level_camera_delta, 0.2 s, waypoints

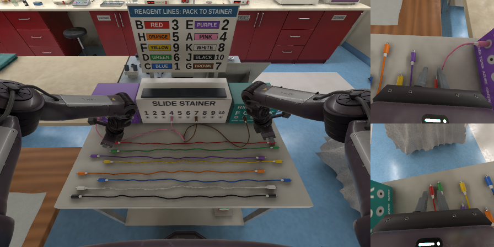R 402 613 422, 57 82 -7, -11 -1 -99, 24. L -371 630 405, -57 82 3, 6 0 100, 24. Base. Head 0 50. Camera 663, 0 77 64, 100 0 0

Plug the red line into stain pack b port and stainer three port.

R503507500500500500500 L497512500 B500500500 E501500
